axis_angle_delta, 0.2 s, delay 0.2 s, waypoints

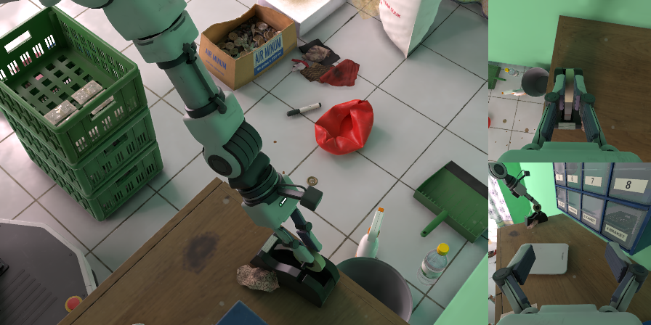R 590 -203 208, 56 83 -7, 83 -56 1, 96. L 721 380 132, 64 2 -77, 3 -100 0, 11. Camera 907 7 1019, -35 42 -84, 79 61 -2

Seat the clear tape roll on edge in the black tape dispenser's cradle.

right position: 0.0 0.1 0.0
left position: 0.0 0.1 -1.7; rotation: 0.03 0.80 -0.60 0.8; gripper: 0.7
